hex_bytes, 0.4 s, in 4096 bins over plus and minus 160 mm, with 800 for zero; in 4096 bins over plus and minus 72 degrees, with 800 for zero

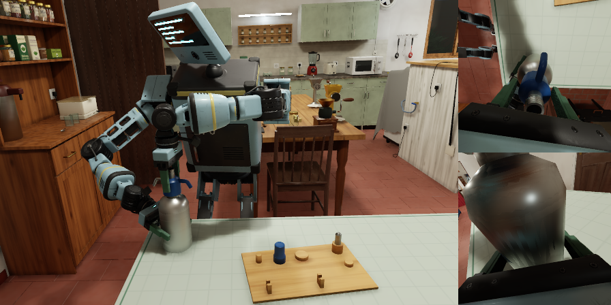R -187 546 890, 81 30 -50, -53 0 -85, 96. L -192 389 893, 0 100 1, -23 1 -97, 68. Base. Camera 610, -1 31 95, 100 4 0

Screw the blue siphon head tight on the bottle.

80080080080080080045D7FF80280A8008017F9A2C800800800
